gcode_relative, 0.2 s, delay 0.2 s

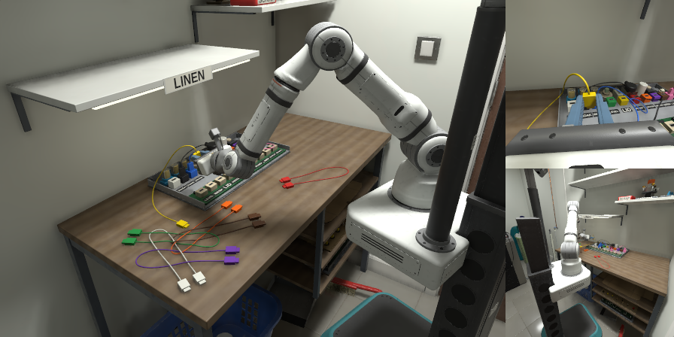R 565 430 148, 97 2 -24, 6 -98 18, 21. Base. Camera -374 918 651, 71 -53 -47, -61 -79 -4

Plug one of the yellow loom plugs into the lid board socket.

G91 G1 X-13.9 Y-37.4 Z-19.0 A1.8 B4.0 C3.9 S0.0
